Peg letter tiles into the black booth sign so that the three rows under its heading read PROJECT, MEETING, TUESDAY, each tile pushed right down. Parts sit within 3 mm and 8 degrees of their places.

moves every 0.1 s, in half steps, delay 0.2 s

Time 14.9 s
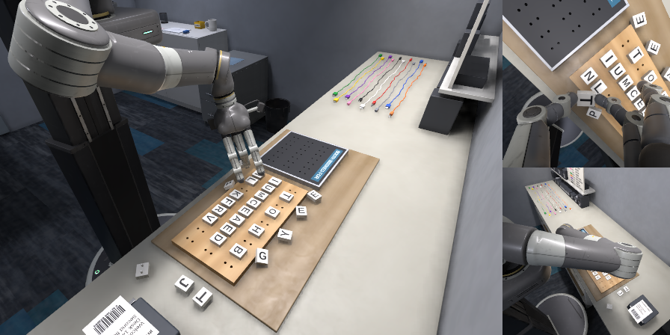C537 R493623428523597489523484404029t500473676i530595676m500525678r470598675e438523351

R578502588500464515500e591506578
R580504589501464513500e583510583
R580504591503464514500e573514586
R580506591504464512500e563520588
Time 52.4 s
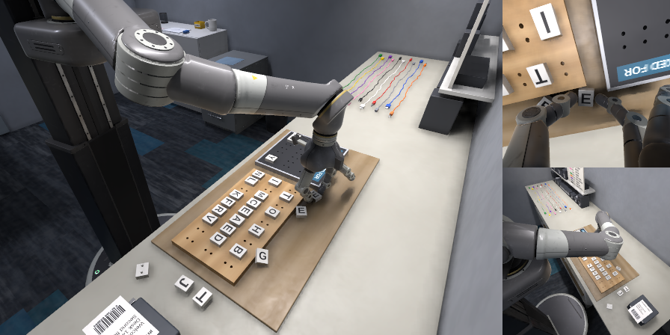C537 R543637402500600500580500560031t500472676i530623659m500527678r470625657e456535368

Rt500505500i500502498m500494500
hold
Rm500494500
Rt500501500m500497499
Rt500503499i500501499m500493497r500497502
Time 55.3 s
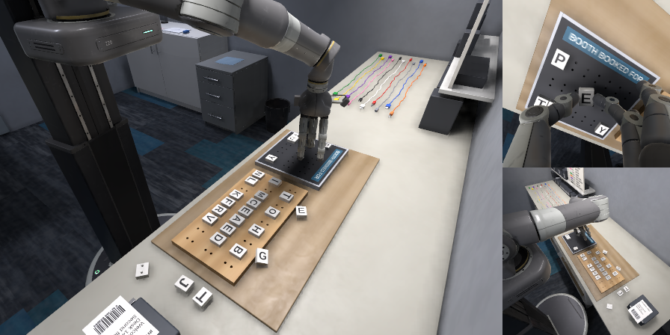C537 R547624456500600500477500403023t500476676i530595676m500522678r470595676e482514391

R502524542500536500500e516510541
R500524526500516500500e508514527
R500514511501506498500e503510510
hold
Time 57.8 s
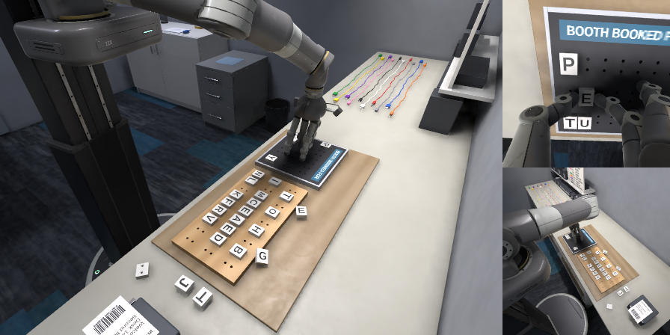C537 R547634468500600500442500419026t500475676i530595676m500524678r470595676e488519405

Rt500493501i500517490m500506500r500520488
Rt500494501i500516489r500519487
Ri500513490m500503500r500514490
R500498500t500496500i500511492m500500499
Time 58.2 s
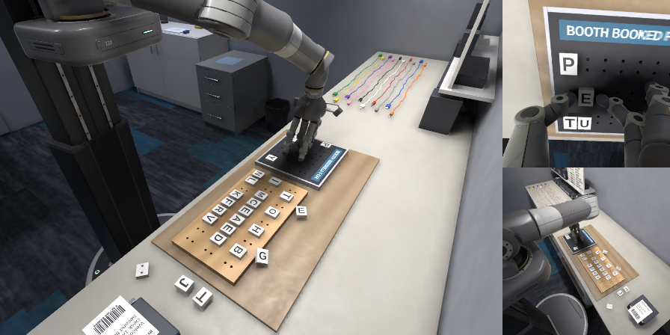C537 R547634468500600500442500419037t500469676i530609669m500529678r470608669e488519405

R500488500t500497500i500507494r500506495
R498476495t500504499i500502498m500495499r500502499
R497462481500498500500t500508498i500494505m500491498r500494505
R494456457500494500500t500501500i500501499m500501501r500501499e485474453
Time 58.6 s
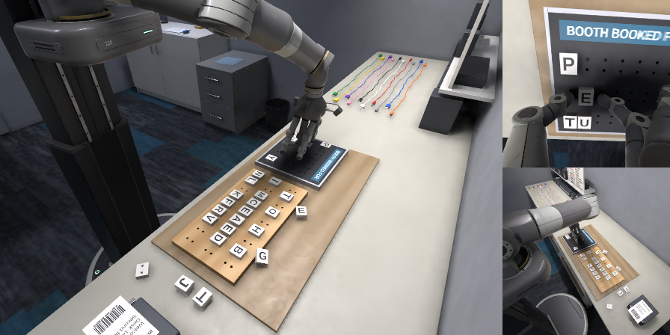C537 R547633468500600500442500419042t500465676i530623658m500531677r470623659e488518405

R485464420502486501500t500500501i500503498m500503501e470478425
R480474390502480501500e460482412
R478484379499476502500e450488411
R478490379499474502500e444492415
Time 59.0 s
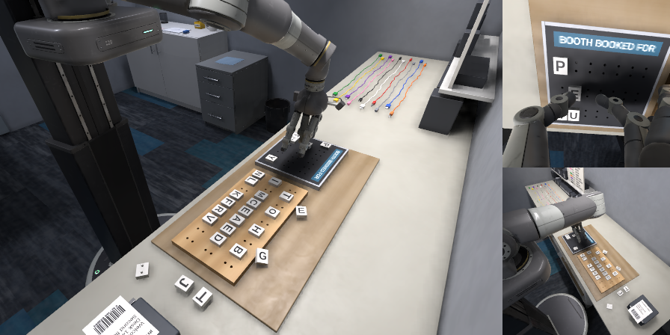C537 R546625458500600500446500416037t500469675i530623658m500528678r470623658e484512394

R478496379500474500500e440498419
R478500379500474500500e439504428
R478504379499476502500e440504436
R478506379499476502500e441506444
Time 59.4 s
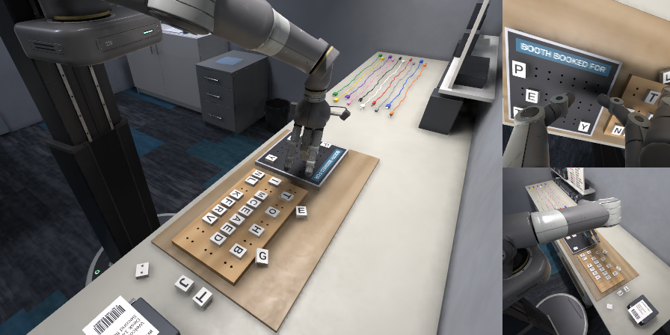C537 R541622431501600500464500407038t500468676i530625657m500529678r470625657e472510375

R478512379499476502500e441512450
R479516383500478500500e444518458
R480522395500482500500e451522467
R485528416498486499500e464520477
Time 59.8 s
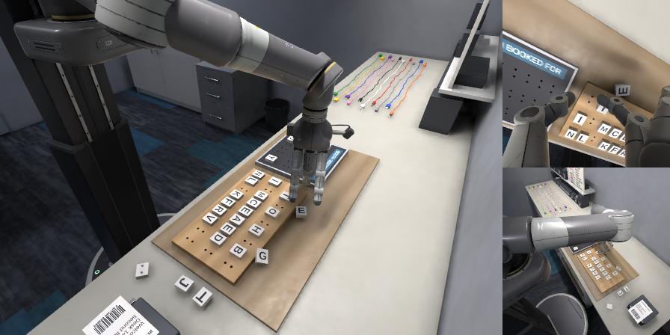C537 R536624404500600500482500402038t500468676i530625657m500529678r470625657e458512362

R490532446e480522490
R495526470499498502500
R498512488
R498504499498500499500
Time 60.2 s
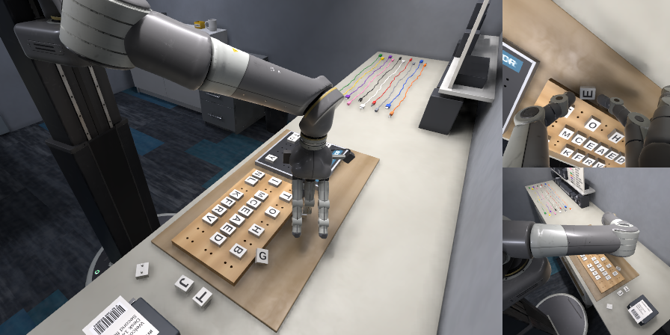C537 R532630386500600500493500400038t500468676i530625657m500530678r470625657e449517356

hold
hold
R502500501
R503504503
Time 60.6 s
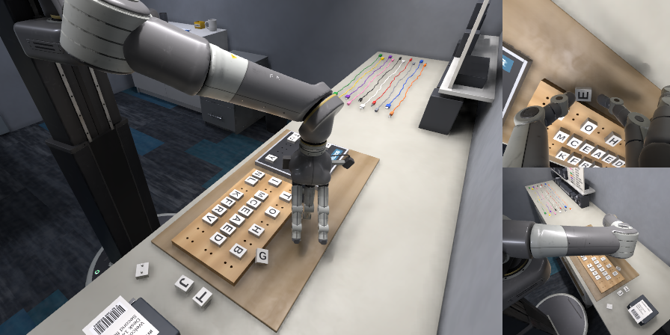C537 R532632384500600500493500400038t500468676i530625657m500530678r470625657e449518356

R501508507
R501510507
R502510505
R502510501
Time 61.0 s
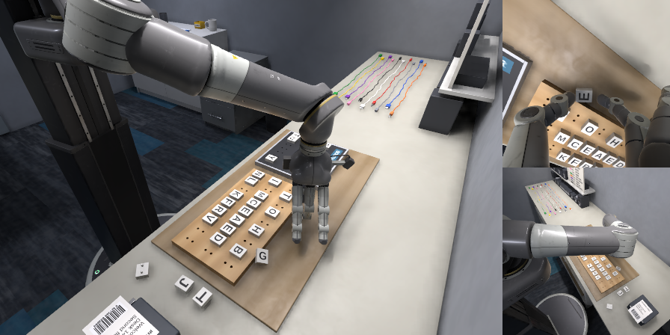C537 R532633385500600500493500400038t500468676i530625657m500530678r470625657e449518357

R501510498
R500510500
R500510500
R500506500
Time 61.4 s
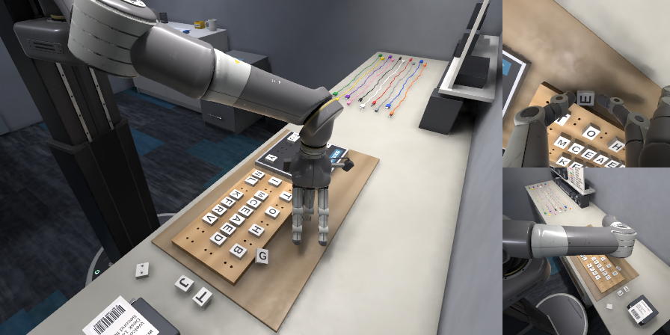C537 R533635386500600500493500400038t500468676i530625657m500530678r470625657e450520357

hold
hold
Rt500505500m500496501
hold
Rt500505500m500495500
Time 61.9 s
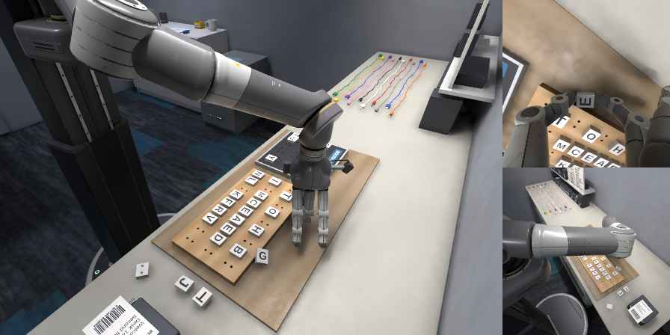C537 R533636385500600500493500400037t500469676i530625657m500530678r470625657e450521358

Rt500501500m500498500
Rt500503499i500499501m500494498r500498502
Rt500506498i500495504m500490497r500494505
R500498500t500507497i500492507m500489496r500493506
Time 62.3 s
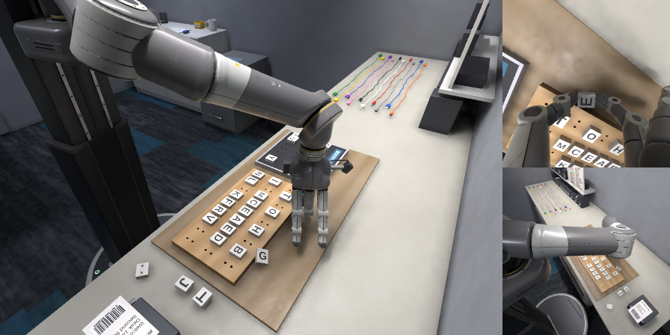C537 R533636386500600500493500400031t500472676i530625657m500527679r470625657e450521358

R500490500t500508498i500493506m500489497r500492506
R501476503i500492506r500492506
R500460515500506500500i500491506r500492506e499474493
R499452534500518500500t500507498i500492505r500492505e510460497
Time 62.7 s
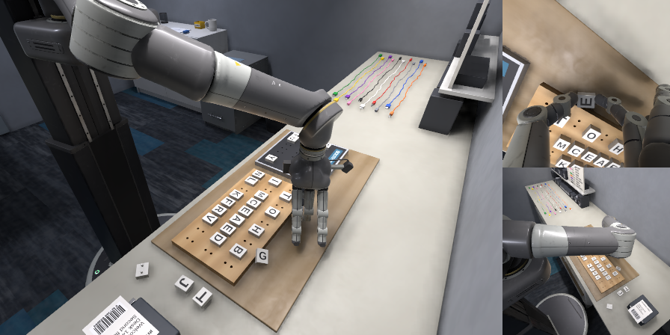C537 R533635386500600500493500400029t500473676i530619662m500525678r470618663e450520358

R496458568500542500500i500492505r500492505e541420517
R496466594500564500500i500492505r500492505e576384546
R498476601501574503500i500492505r500492505e589378573
R498484594501576503500i500494503r500492504e574412573
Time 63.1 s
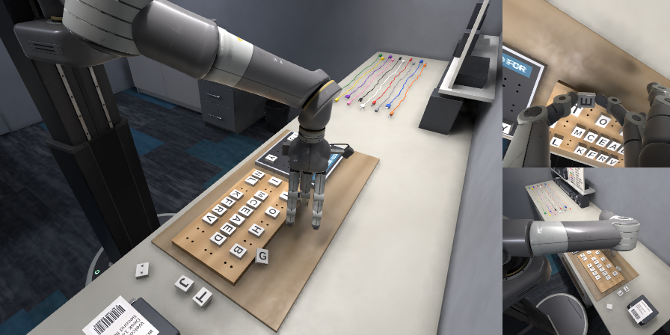C537 R532626394501600500477500403029t500473676i530608670m500526678r470608669e454509358

R495490591500576500500e554448563
R495492591500574500500i500497501r500495502e550464563
R496496594502576501500i500496502r500496502
R497498596500578500500
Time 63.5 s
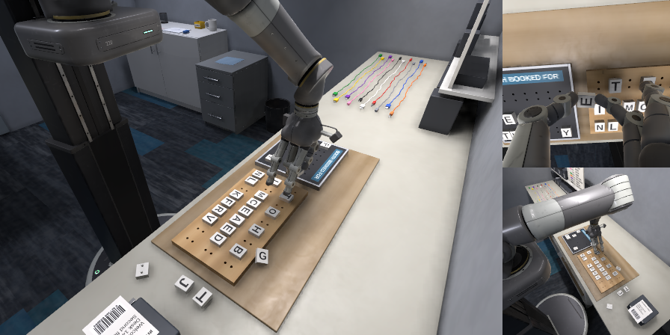C537 R532623415500600500427500432029t500473676i530599674m500526678r470598675e470489373

R497500598500578500500
R496502600500578500500
R494504599499578502500e540486588
R495508602499576502500e535490590
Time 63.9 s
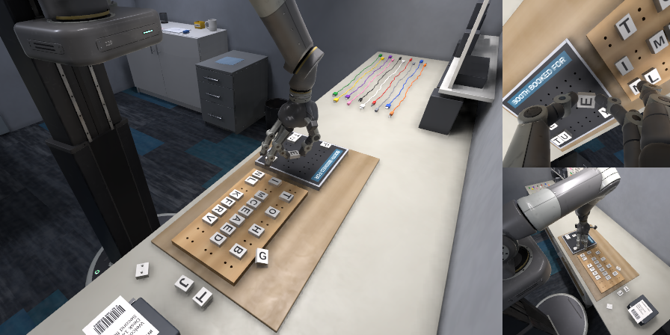C537 R531622436500600500401500484029t500473676i530596676m500526678r470594676e480482390

R496514600500572500500e531496593
R497520592500564500500
R497524570500540500500
R498526542500518500500
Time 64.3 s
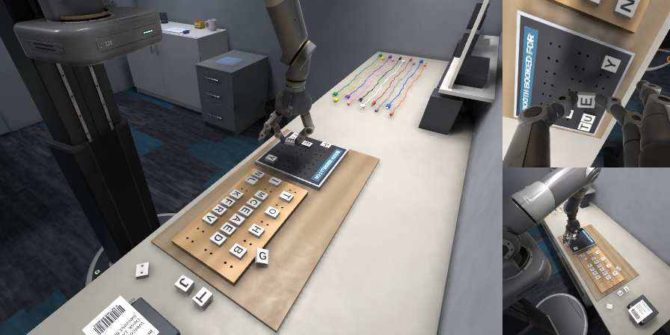C537 R530624459499600500409500542029t500473676i530596676m500526678r470594677e489480410

R499516519
hold
hold
hold
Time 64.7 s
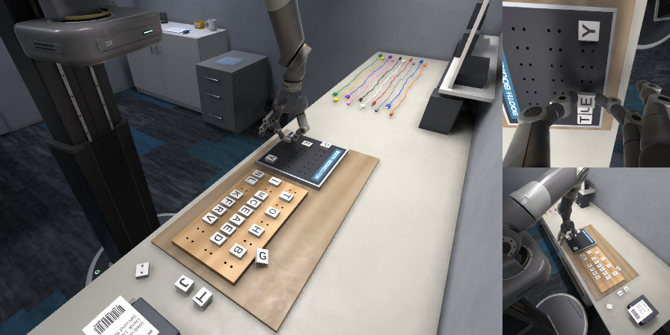C537 R530629469499600500419500559029t500473676i530596676m500526678r470594677e492483421

R501504498
R501510498
R501512498501498498500
R503510499
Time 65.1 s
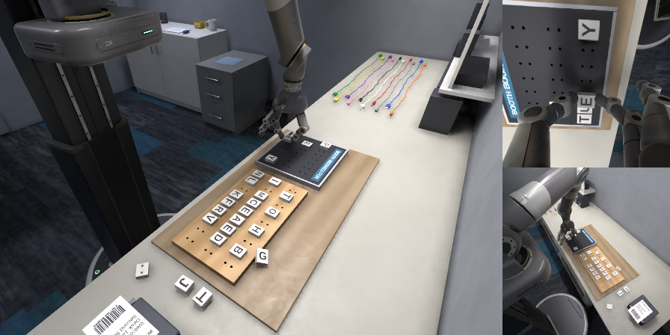C537 R530629469499600500419500559029t500473676i530596676m500526678r470594677e492483421

R500510500
R500510500
R500512500
R500512500
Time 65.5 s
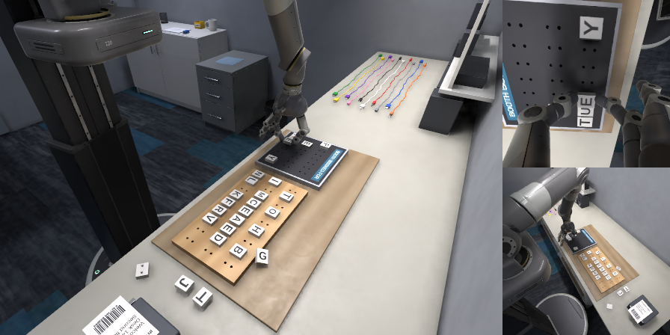C537 R530632469500600500418500558029t500473676i530596676m500526678r470594677e492485421

R498508499
hold
hold
Rt500505499i500499500m500492498
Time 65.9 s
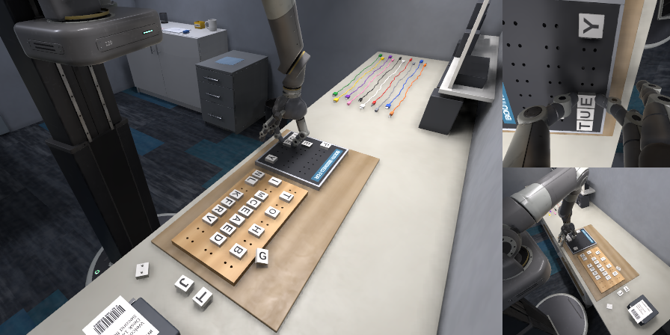C537 R530634469500600500419500558029t500474676i530596676m500526678r470594677e493487422

Rt500501500i500499500m500498500
Rt500499500i500501500m500501500
Rt500498500i500501500m500502500
Rt500497500m500503500
Rt500497500m500503500
Rt500497500m500503500
Rt500497500
R500498500t500497500m500502500
R500490500m500502500
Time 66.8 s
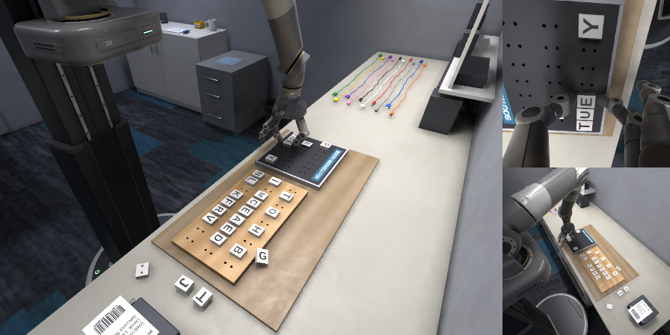C537 R530634469500600500419500558036t500470676i530596676m500529678r470594677e493487422

R500480496i500509495m500500499r500510495
R488468482500502500500i500516491m500499500r500519490
R471462465500504500500i500520487r500523486
R448466436501510498500t500501500i500516489e478442459
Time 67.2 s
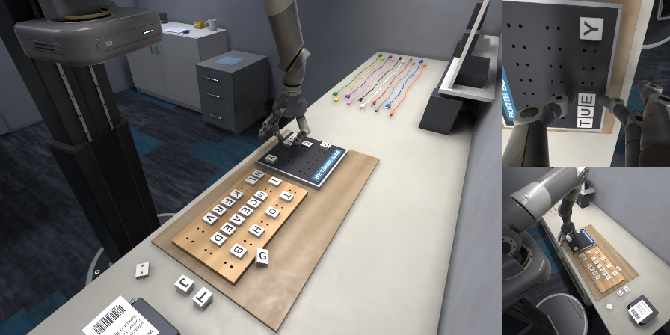C537 R530631469500600500419500558039t500468676i530600674m500531678r470600674e492485421

R430476413501514498500i500513490r500510492
R421484403501516498500r500507494
R421490403501516498500i500505496r500505495
R420494400501518498500r500503497e471452466
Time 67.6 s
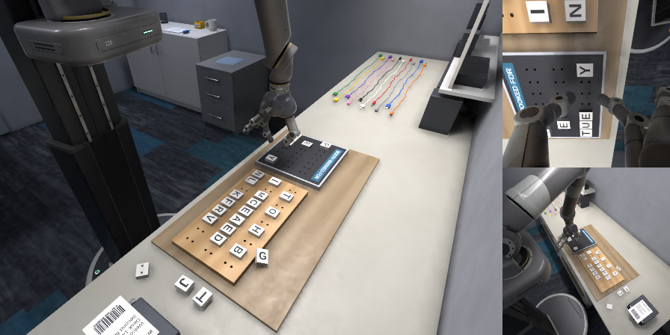C537 R517625453502600500424501565038t500468676i530621660m500530678r470620661e487472414

R422494401501518498500i500501499
R424496406503518499500
R428498412503516499500
R428500412501516498500i500502498
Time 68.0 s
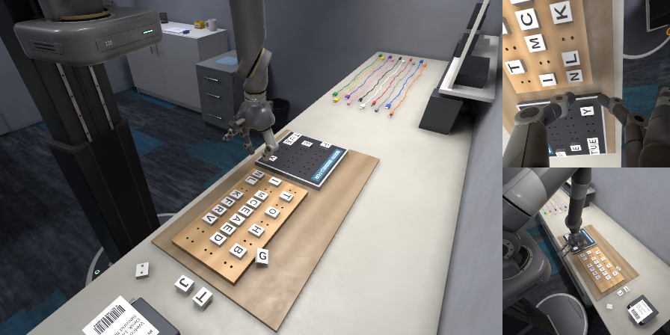C537 R500623431505600501433502574038t500469676i530624658m500530678r470624657e481461407

R429500410501516498500i500503497
R427500408502516496500
R426502407502518496500
R424502406502518496500i500504496
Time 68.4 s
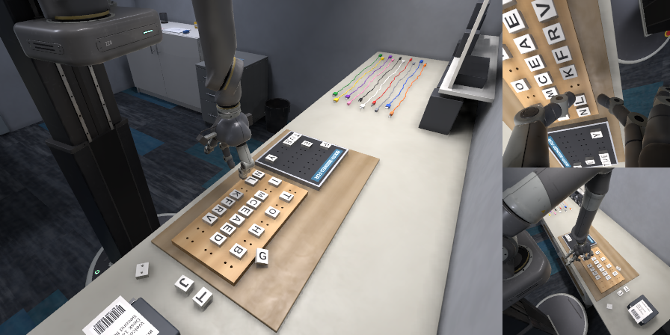C537 R484623412506600502443502582038t500469676i530622659m500530678r470624657e469460385

R423504404501518498500
R421506403503518499500
R422506401503518497500
R422508399502518496500
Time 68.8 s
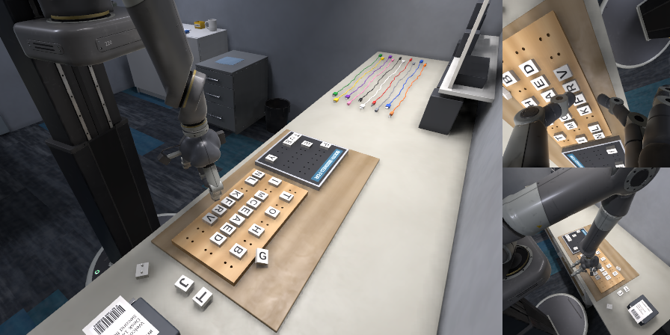C537 R467623390509600502455502589038t500469676i530622659m500530678r470624657e447461363

R420510398502518496500
R422512401503518497500
R422514401503516499500
R426520407501514498500
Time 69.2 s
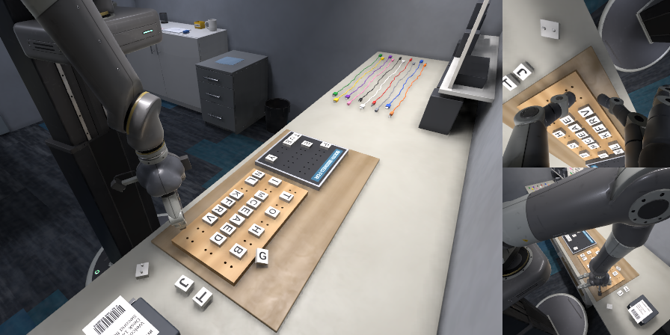C537 R450625368512599503468501595038t500469676i530622659m500530678r470624657e423461352

R433526414501512498500
R447528433501508498500
R468528457500504500500
R485522479
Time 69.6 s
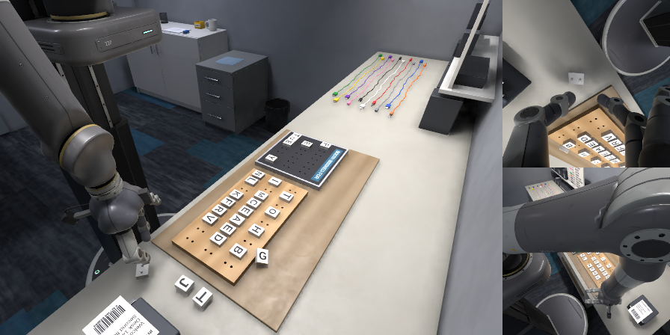C537 R434630348513599503478500597038t500469676i530622659m500530678r470624657e408464347

R495512491
hold
R500498500
hold
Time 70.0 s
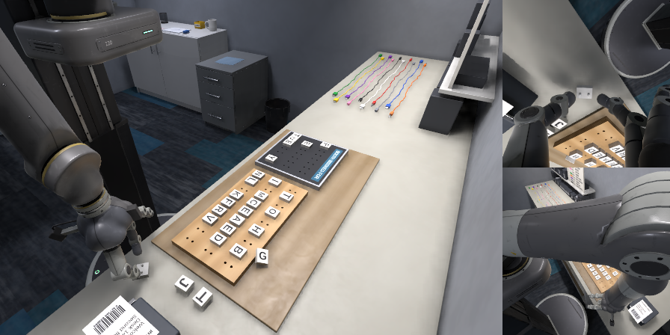C537 R431634344513599503478500598038t500469676i530622659m500530678r470624657e405468345

hold
Rm500499500
R502504501
R504508502
R506510502
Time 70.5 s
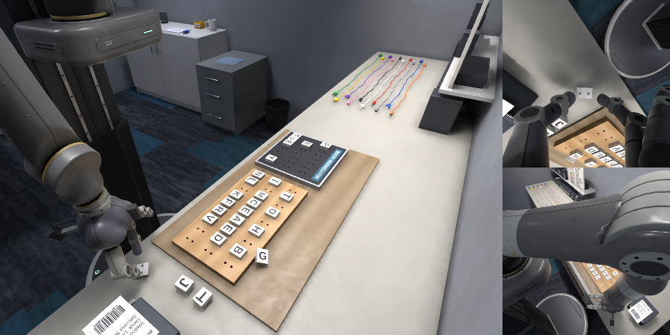C537 R431634344513599503479500598038t500469676i530622659m500530678r470624657e405468345

R506510502
R504512502
R502512501
R502510501
